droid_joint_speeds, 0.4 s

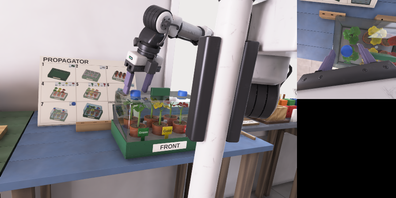R joints 22 108 -60 140 -75 94 -90, 449 258 191, 28 19 -94, 54 -84 0, 67. Torso joints 567. Base. Camera -192 327 301, 96 -17 -21, -16 -98 8

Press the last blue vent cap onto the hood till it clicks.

[-0.05, 0.17, 0.37, -0.11, 0.37, 0.15, 0.09, 0.28, 0.000, 0.000, 0.000, 0.000]
